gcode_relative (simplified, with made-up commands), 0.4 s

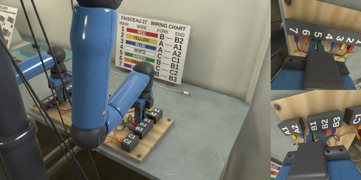R 303 -193 897, 0 7 -100, -100 0 0, 20. L 242 193 894, 0 7 -100, 100 0 0, 11. Base. Camera -378 -611 1534, 71 46 -53, 54 -84 0

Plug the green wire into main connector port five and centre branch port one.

T1 G91 G1 X-0.1 Y-1.6 Z-0.5
T2 G91 G1 X0.0 Y-5.7 Z-0.1 A-0.2 B0.0 C0.0 S26.2
M100 (base) 0.0 0.5 0.0
